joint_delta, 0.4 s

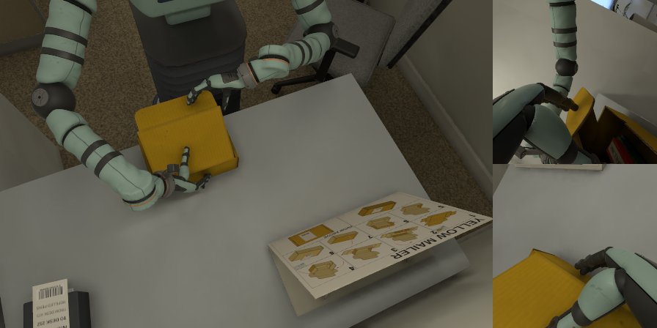R joints 57 46 -49 71 140 -93 66, 491 -129 890, -72 61 -33, 60 33 -72, 81, tips 14 -12 103, 17 89 104, 4 90 106. L joints 39 29 -37 120 94 -63 -26, 367 -57 964, 19 -54 -82, 24 83 -50, 81, tips 13 10 103, 17 -77 107, 3 -89 105. Torso joints 244. Base. Camera 844 -183 1760, -33 19 -93, 36 93 6

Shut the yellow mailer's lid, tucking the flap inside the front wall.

R498499500499497502498499t497502501i500499500m500500500 L556487443603287350860500t499501500i501489497m500500500 B500500500
